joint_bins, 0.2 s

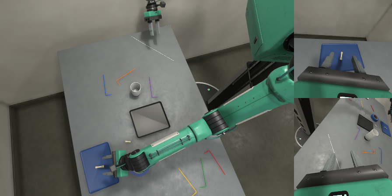R joints 14 34 -21 84 83 -90 46, 490 -240 139, -21 70 -68, 61 64 47, 50. L joints 17 9 28 69 22 -40 151, 692 528 106, 77 15 -62, 19 -98 0, 59. Torso joints 930. Base. Camera 520 510 1029, -1 -34 -94, -100 -6 3

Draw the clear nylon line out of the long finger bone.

128 128 128 128 128 128 128 116 120 121 135 155 124 111 129 149 128 128 128 128
